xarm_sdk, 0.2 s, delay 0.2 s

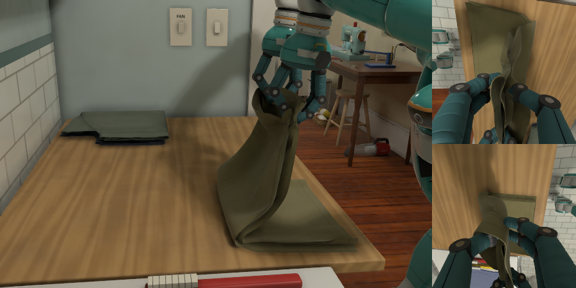R 480 -56 204, 14 6 -99, -99 -2 -14, 0, tips 0 -6 141, 12 8 144, -12 9 145. L 477 64 203, 14 -5 -99, 99 1 13, 1, tips 0 9 142, 12 -10 145, -12 -9 144. Base. Camera 717 814 412, -13 -94 -33, -99 13 2
right.set_servo_cartesian([479.8, -56.3, 203.6, -171.8, 3.4, -88.6])
right.set_gripper_position(0)
right.move_thumb(0.0, -6.3, 141.5)
right.move_index(11.5, 7.6, 144.0)
right.move_middle(-11.5, 8.7, 144.8)
left.set_servo_cartesian([476.5, 64.3, 202.6, 172.3, 3.1, 90.4])
left.set_gripper_position(9)
left.move_thumb(0.0, 9.0, 142.2)
left.move_index(11.5, -9.8, 144.5)
left.move_middle(-11.5, -9.1, 144.3)
base.move(0.0, 0.0, 0.0)

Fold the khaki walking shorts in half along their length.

right.set_servo_cartesian([448.6, -57.8, 178.9, -168.0, 3.9, -89.3])
right.move_thumb(0.0, 15.5, 128.0)
right.move_index(11.5, -10.8, 134.2)
right.move_middle(-11.5, -12.1, 134.1)
left.set_servo_cartesian([447.0, 64.8, 178.5, 168.5, 3.7, 90.7])
left.set_gripper_position(0)
left.move_thumb(0.0, -14.8, 127.9)
left.move_index(11.5, 9.7, 135.1)
left.move_middle(-11.5, 10.9, 134.2)
